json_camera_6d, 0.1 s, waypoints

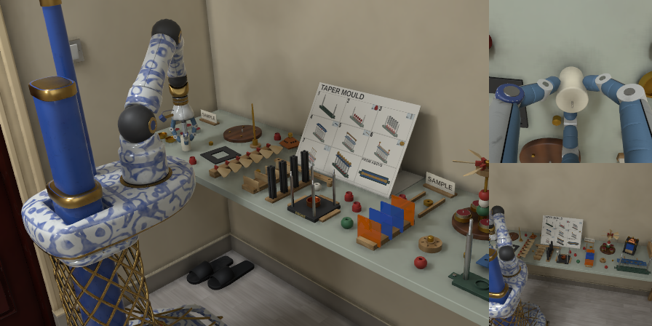R -230 -93 2255, 8 90 43, -17 -41 90, 30, tips 0 -22 147, 21 13 147, -19 11 146. Base. Camera 891, -8 -90 -42
{"arm": {"position": [-0.230, -0.093, 2.255], "rotation": [-0.982, 0.144, -0.124, -0.173, -0.409, 0.896], "gripper": 0.030, "thumb": [0.000, -0.022, 0.147], "index": [0.021, 0.013, 0.147], "middle": [-0.019, 0.011, 0.146]}, "base": [0.000, 0.000, 0.000]}

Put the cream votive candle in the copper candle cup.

{"arm": {"position": [-0.230, -0.102, 2.249], "rotation": [-0.982, 0.143, -0.125, -0.174, -0.408, 0.896], "gripper": 0.016, "thumb": [0.000, -0.011, 0.142], "index": [0.008, 0.004, 0.140], "middle": [-0.006, 0.004, 0.140]}, "base": [0.000, 0.000, -0.001]}
